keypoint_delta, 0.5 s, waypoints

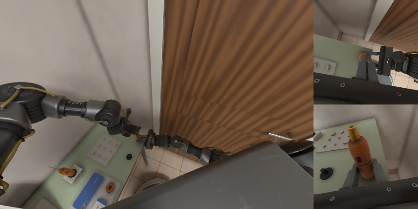R -130 741 318, -88 41 25, 27 0 96, 31. L -134 586 314, 14 90 40, 94 0 -33, 1. Base. Camera 774, 0 75 66, 100 0 0

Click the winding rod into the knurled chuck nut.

R500501500508501530492501470 L500513501495500501503500498 B500500500
